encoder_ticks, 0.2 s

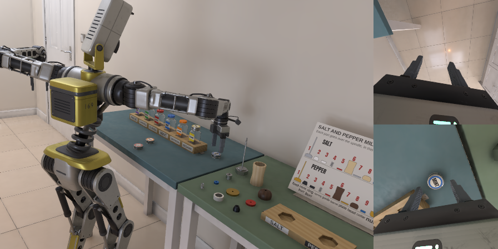R joints 94 80 -105 95 -90 79 53, 398 -462 52, 0 0 -100, -63 -78 0, 70. L joints 68 117 -68 99 -80 90 -148, 215 594 163, 0 0 -100, -74 67 0, 63. Torso joints 422. Base. Camera -984 -1035 644, 83 45 -32, 50 -86 10
3119,2962,854,3126,1022,2949,2656,70,2820,3379,1270,3178,1137,3072,362,63,422,0,0,2048

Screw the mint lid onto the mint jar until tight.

3107,2959,850,3122,1020,2933,2657,70,2820,3379,1271,3178,1137,3072,363,63,422,0,0,2048
